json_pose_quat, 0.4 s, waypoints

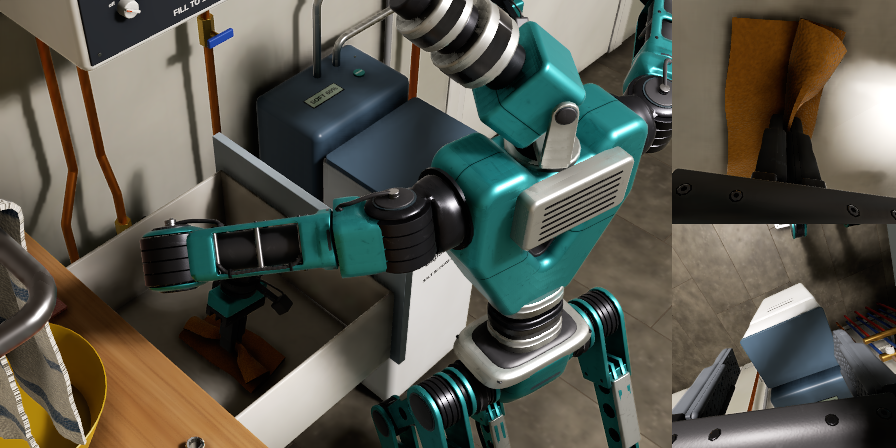R 380 -195 1018, 0 0 -100, 0 100 0, 94. L 342 352 661, -7 23 -97, -28 93 24, 5. Camera -669 788 2041, 59 -38 -71, -54 -84 0
{"right": {"position": [0.380, -0.195, 1.018], "rotation": [0.000, 0.000, 1.000, 0.000], "gripper": 0.094}, "left": {"position": [0.342, 0.352, 0.661], "rotation": [0.016, 0.143, -0.982, -0.120], "gripper": 0.005}}

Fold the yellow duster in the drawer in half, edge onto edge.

{"left": {"rotation": [0.016, 0.143, -0.982, -0.121], "gripper": 0.017}}
